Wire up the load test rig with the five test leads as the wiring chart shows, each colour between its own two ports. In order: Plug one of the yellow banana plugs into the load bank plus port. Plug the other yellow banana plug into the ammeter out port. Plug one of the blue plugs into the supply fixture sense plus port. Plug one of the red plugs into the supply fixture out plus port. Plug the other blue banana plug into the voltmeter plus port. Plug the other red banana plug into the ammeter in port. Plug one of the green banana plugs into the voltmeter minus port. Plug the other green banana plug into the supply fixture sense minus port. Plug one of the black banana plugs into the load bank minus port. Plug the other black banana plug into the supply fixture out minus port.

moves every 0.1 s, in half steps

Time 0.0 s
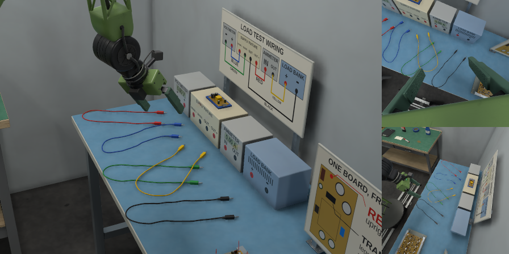C530 R484665565543583536584478450104e439500526

R500500500500500500491
R508508501
R520520499502500501474
R539538500504502501500
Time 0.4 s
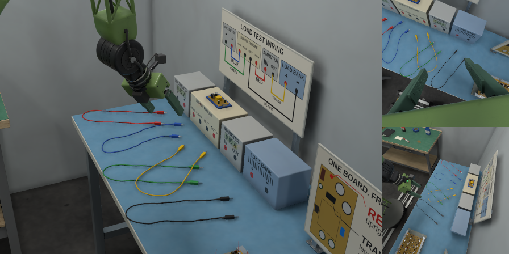C530 R487668565542583537584479450081e441501526

R556552500506502502469
R565564499506500502500
R569568498506502502469
R569566498507502503500
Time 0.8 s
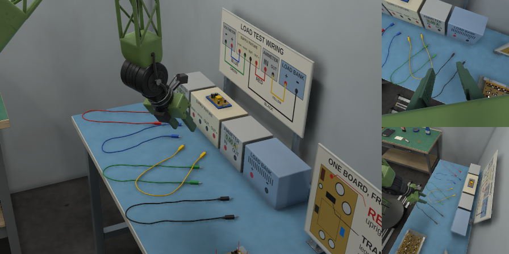C530 R499680565541582539584482448048e457514528

R566562500507502503482
R555552497
R537536499504500501500
R520520499
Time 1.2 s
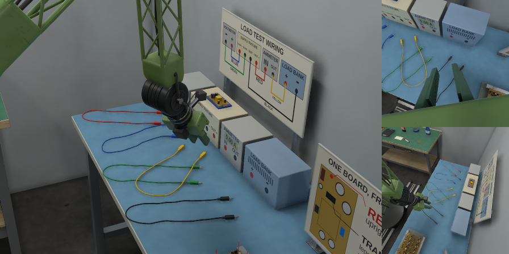C530 R512692565540581542584487447030e470526528

hold
hold
hold
hold
B500499501
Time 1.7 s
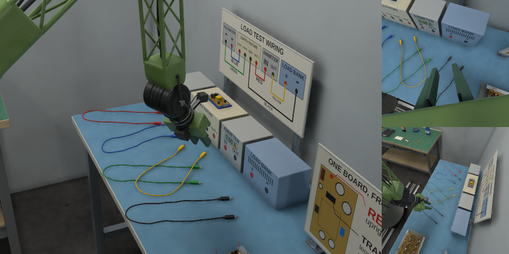C530 R512693565540581542584486447030e472527528

B500494508
B500485521
B500474535
B499464547
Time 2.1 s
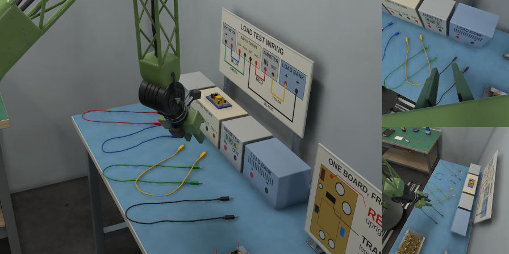C530 R506693570537581545587486453030e469527530

B497456558
B495451566
B492447570
B489446572
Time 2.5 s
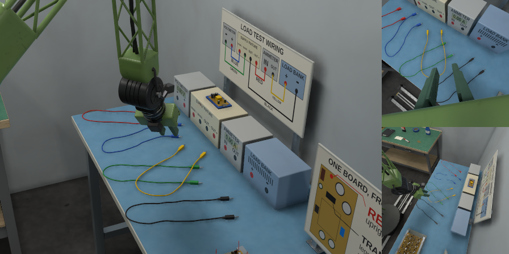C530 R485693579527581551595486472030e458527532

B486447572
B484451569
B483457563
B483464554
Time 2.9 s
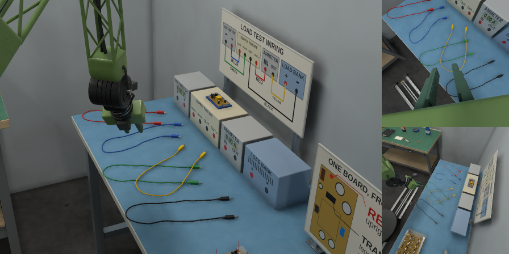C530 R459693581516581556599486492030e442527530

B486471543
B490480531
R501502503 B494490517
hold
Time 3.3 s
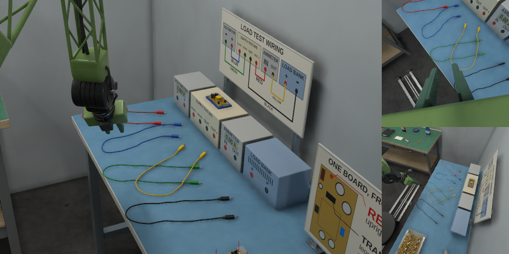C530 R447693581511581557599486500030e433527528

hold
hold
hold
hold
hold
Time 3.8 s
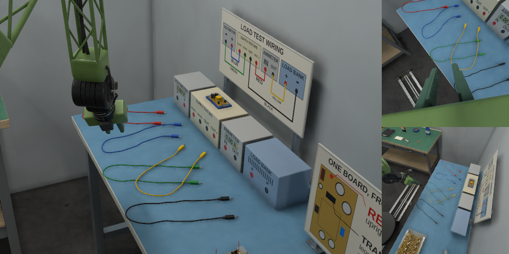C530 R448693581511581557599486500030e433527528

R513510511500504500500
R529522524500508500500
R549538540500514500500
R564546550500518500500
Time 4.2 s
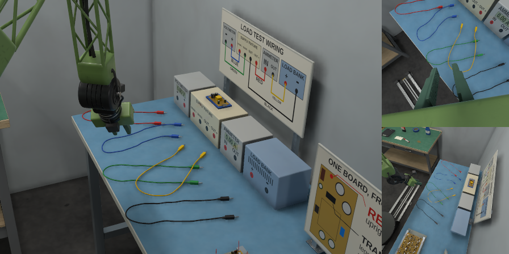C530 R454697586515581556599487494030e436532531

R570552557502520501500
R574554558502522501500
R574554558501522503500
R573552560504522501500
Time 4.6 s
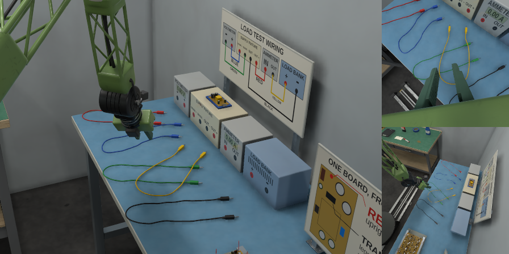C530 R468708597521581554597488480030e443546537

R573552560506522502500
R572554559506522502500
R574554558506520502500
R572554557506520502500
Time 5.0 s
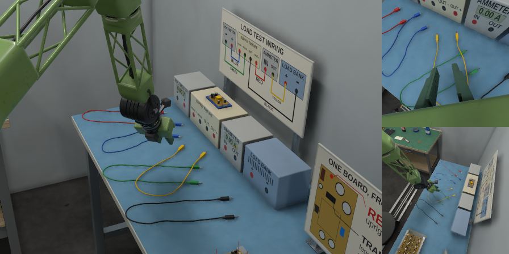C530 R484720610528580553593491465030e450562543

R572552559507520503500
R571552561507520503500
R570552559509520504500
R566548553509518504500
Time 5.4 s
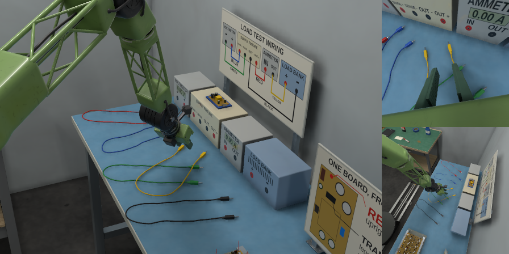C530 R500731624534579552587495451030e456579548

R553536541507514503500
R534522528506510502500
R516510515
hold
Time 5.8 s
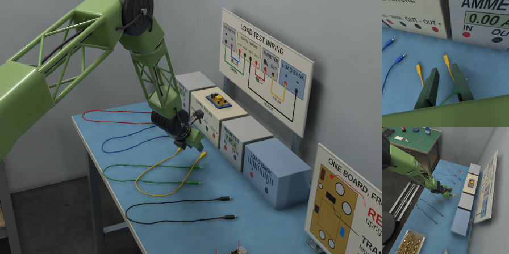C530 R510739632536577552582500443030e459589549

hold
hold
R500500500
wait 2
R507512509499496497497
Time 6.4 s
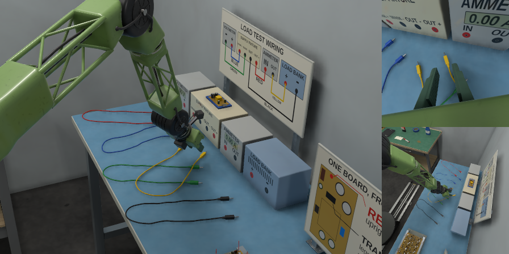C530 R510739632537577552582500443030e459589549

R515524516498492495492
R519534522498488495500
R520532525498486493500
R516532521
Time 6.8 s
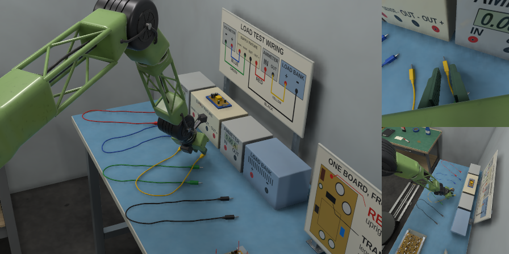C530 R514746637535576554587495450022e462598550

R513526518
R508520512500498500500
R507518509
R504510506
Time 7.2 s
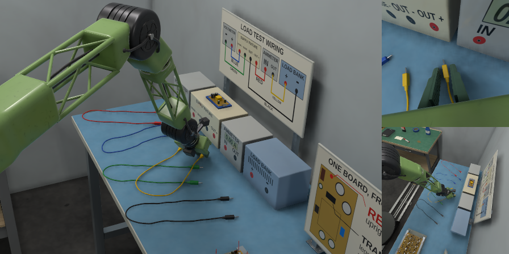C530 R516751640535577554587495451022e463604551

R501504503
hold
R500502500500500500478
hold
hold
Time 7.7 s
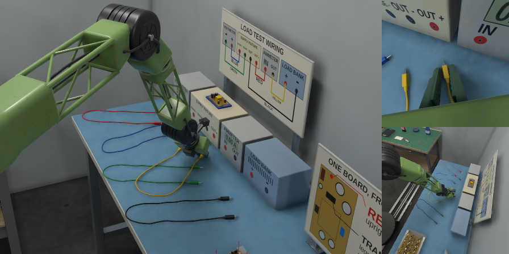C530 R516751640535576554587495451014e463605551

hold
hold
hold
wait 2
R501480498
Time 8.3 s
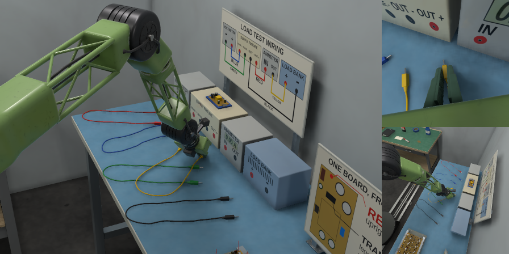C530 R516751640535576554587495451010e463605551

R500456494500502500500
R506436479500504500500
R517430461500508500500
R532444439501520503500
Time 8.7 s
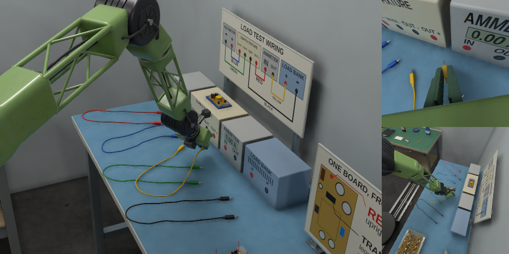C530 R518738635537576553585495448010e463592548

R540466423501532503500
R542484418501536503500
R543490416501536503500
R545496415502536501500
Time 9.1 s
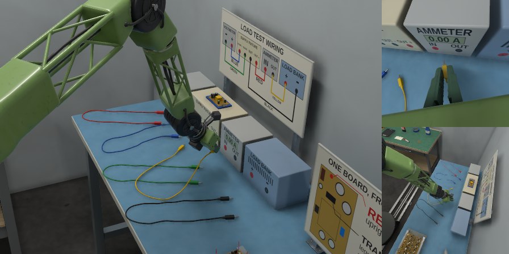C530 R527733618547576544570498428010e467583543

R545504415500536500500
R545512416499536502500
R542516418501536503500
R541524432502526501500
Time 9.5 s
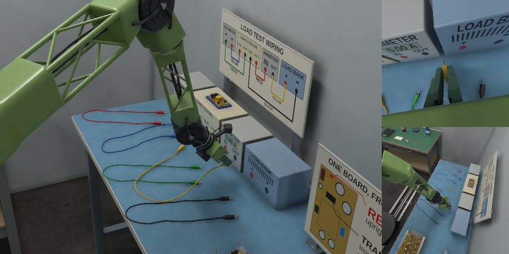C530 R535734601556576533551499414010e473582539

R536530451500514500500
R533534470500508500500
R525532484
R513520494
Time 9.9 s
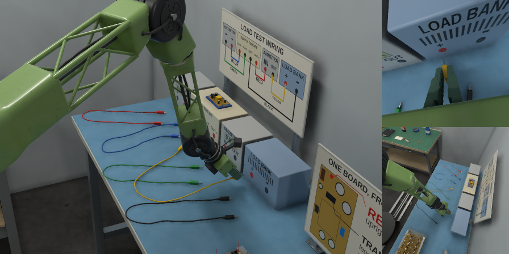C530 R543742591559576527542500409010e479587537

hold
hold
hold
hold
hold
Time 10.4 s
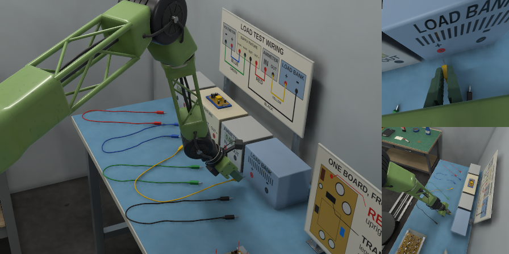C530 R544742591559576527542500409010e479588537

R511500506500498500500
R520500510499498497500
R522502510
R518502509
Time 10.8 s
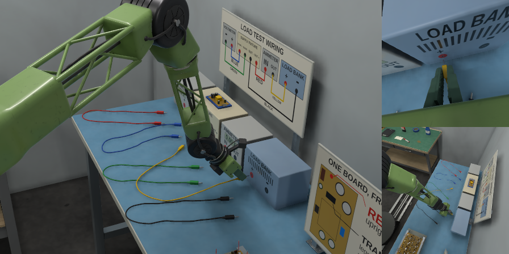C530 R548742593559576527543499409010e480590536

R521500508
R522500509503500499500
R524500511503500497500
R527500513501500496500
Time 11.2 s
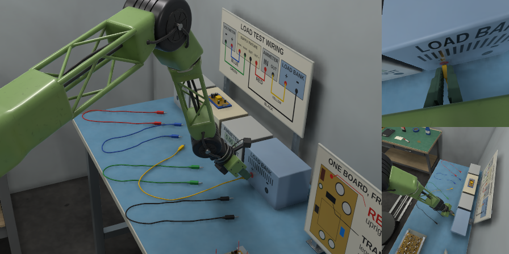C530 R551742595560575528543500410010e482592536

R522498510499500502500
R514498508498500506500
R505498504
R499498502501500496500
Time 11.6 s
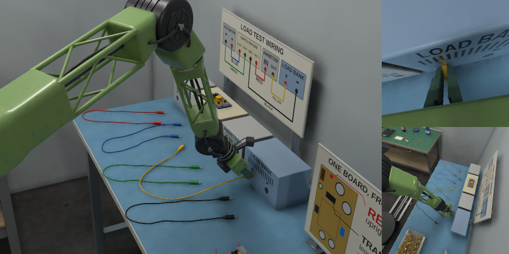C530 R552742595557577527543500410010e482592535

R497498501
R498498499
hold
hold
R498498499500500500512
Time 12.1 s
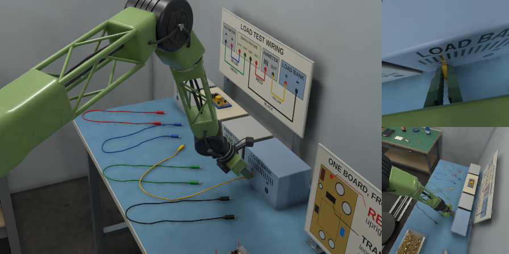C530 R552742595558577527543500410010e482592535

hold
hold
hold
R496490499
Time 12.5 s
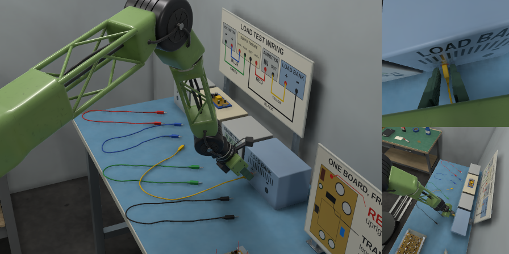C530 R552742595558577527543500410022e482591535

R491472496
R473460509500496500500
R447462533500490500500
R426470555501486498503
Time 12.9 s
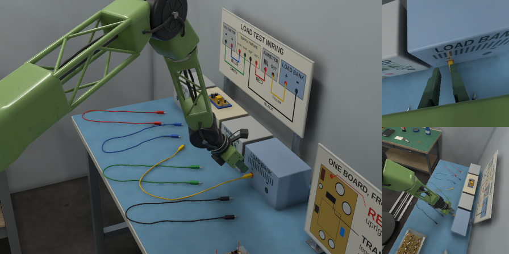C530 R546735598557577530546500411022e478584536

R416482564501480498500
R414492568500478500500
R415498571500476500500
R413502572501476498500
